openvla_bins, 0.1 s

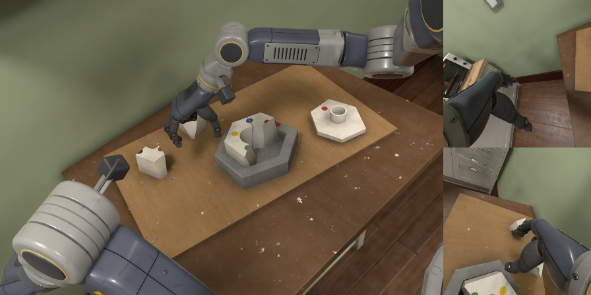R -55 -25 908, 17 68 72, -98 18 6, 74, tips 15 2 125, 24 91 125, 6 91 126, -10 40 66, -22 39 60. L -204 186 544, 14 68 72, 93 15 -33, 96, tips 15 12 123, 21 -106 124, 4 -106 125, -13 -107 122, -28 -104 102. Base. Camera 755, -14 -68 -72

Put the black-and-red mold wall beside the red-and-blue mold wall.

113 129 130 131 144 145 194 128 128 128 128 128 128 128 128 128 128 128 128 128 128 128 128 128 128 128 128 128 255 128 128 128 128 128 128 128 128 128 128 128 128 128 128 128 128 128 128
